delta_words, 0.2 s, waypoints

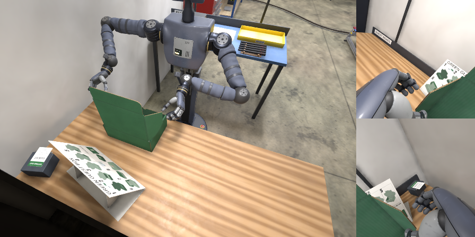R -440 696 779, 29 47 -83, -94 0 -33, 44, tips 14 17 124, 21 77 125, 4 77 125, -12 78 122, -27 80 109. L -46 696 623, -77 47 -42, -48 0 88, 45, tips 15 -17 125, 21 -77 125, 4 -77 125, -12 -77 121, -27 -80 109. Base. Camera 962, 2 76 65, 100 -2 0

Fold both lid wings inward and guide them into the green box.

R right 3 down 5 near 20 cw 3 open 1t500500500i500500500r500501500l500500500 L left 16 down 5 near 12 ccw 3 close 1i500500500m500500500r500500500l500500500 B500500500
